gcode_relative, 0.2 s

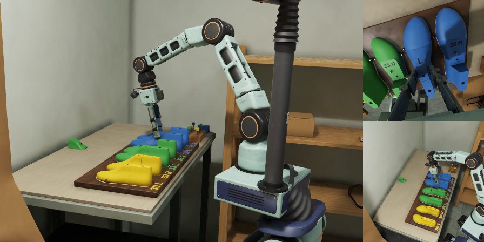R 500 -61 105, -22 -8 -97, 35 -94 0, 34. Base. Camera -472 1195 507, 55 -81 -22, -82 -57 3

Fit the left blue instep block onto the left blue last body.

G91 G1 X0.0 Y-0.2 Z-1.2 A0.0 B0.0 C0.0 S0.0
